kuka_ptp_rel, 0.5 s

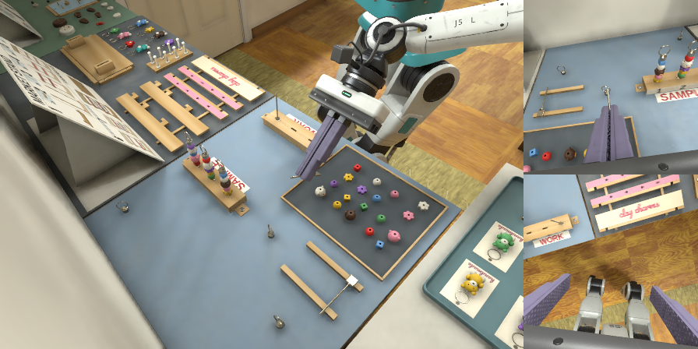R joints 105 0 -78 88 104 -102 90, 367 68 262, 0 0 -100, 0 -100 0, 128. L joints 19 87 -40 123 25 -58 83, 490 477 89, 68 32 -66, 41 -91 -1, 1. Torso joints 346. Base. Camera 649 844 565, -13 -63 -77, -95 30 -8

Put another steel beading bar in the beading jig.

R: PTP_REL {A1 -0.09, A2 0.08, A3 -0.05, A4 0.14, A5 -0.06, A6 0.08, A7 0.03}
L: PTP_REL {A1 -8.56, A2 -19.04, A3 -12.96, A4 7.33, A5 -54.89, A6 -22.89, A7 16.06}
L: GRIP(0.5)
SET_torso({t1 0.8})
